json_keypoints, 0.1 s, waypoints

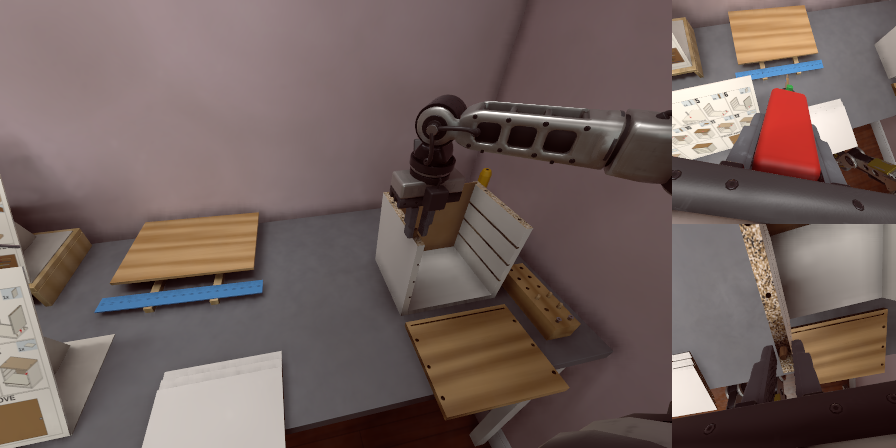R 437 -354 999, 1 0 -100, -23 -97 0, 18. L 448 294 1213, 43 -37 -82, -65 -76 0, 42. Base. Head -25 39. Camera 118 -36 1352, 71 -33 -63, -42 -91 0
{"right": {"points": [435.5, -353.5, 1119.4, 441.1, -335.5, 999.4, 432.3, -372.5, 999.5]}, "left": {"points": [395.9, 338.3, 1311.9, 427.8, 270.8, 1213.0, 467.7, 318.0, 1213.0]}, "base": [0.0, 0.0, 0.000], "head": [-0.436, 0.675]}

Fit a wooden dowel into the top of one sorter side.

{"right": {"points": [433.6, -352.5, 1132.4, 439.3, -334.7, 1012.4, 430.5, -371.7, 1012.5]}, "left": {"points": [395.7, 338.5, 1312.8, 430.5, 274.8, 1213.8, 464.1, 314.1, 1213.8]}, "head": [-0.438, 0.675]}
